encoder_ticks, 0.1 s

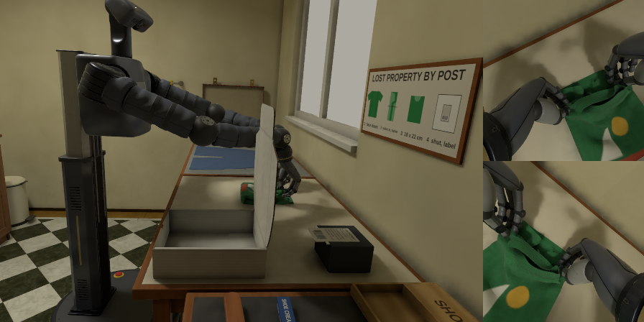R joints 65 0 -64 39 50 -70 32, 665 -20 47, -36 4 -93, 93 8 -36, 0, tips 16 45 122, 22 59 126, 4 57 125, -12 50 121, -27 54 109. L joints 67 17 -73 40 84 -64 26, 664 120 46, -45 -38 -81, -88 5 46, 1, tips 16 -42 123, 21 -58 125, 4 -57 125, -12 -52 122, -27 -54 109. Torso joints 689. Base. Camera 495 -1186 442, 0 97 -23, 100 1 5
2792,2052,1325,2488,2614,1249,2414,0,16,45,122,22,59,126,4,57,125,-12,50,121,-27,54,109,2812,2247,1220,2506,3008,1324,2341,1,16,-42,123,21,-58,125,4,-57,125,-12,-52,122,-27,-54,109,689,0,0,2048

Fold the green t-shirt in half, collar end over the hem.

2794,2045,1326,2472,2614,1255,2412,0,19,68,111,20,41,118,5,50,121,-12,50,121,-27,54,109,2814,2237,1220,2486,3009,1321,2330,0,16,-51,119,20,-50,123,4,-54,124,-12,-52,122,-27,-54,109,689,0,0,2048
